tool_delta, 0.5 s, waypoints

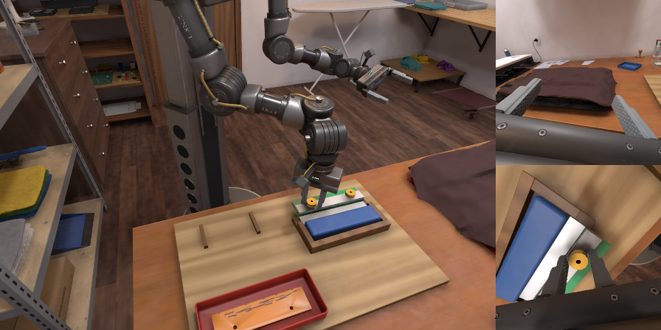R 170 548 507, 0 100 1, -90 0 43, 33. L 498 397 871, 59 7 -81, -77 37 -53, 110. Base. Camera 1364, 0 64 77, 100 0 0

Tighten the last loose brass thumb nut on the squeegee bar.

R501500500500500412500 L500500500 B500500500
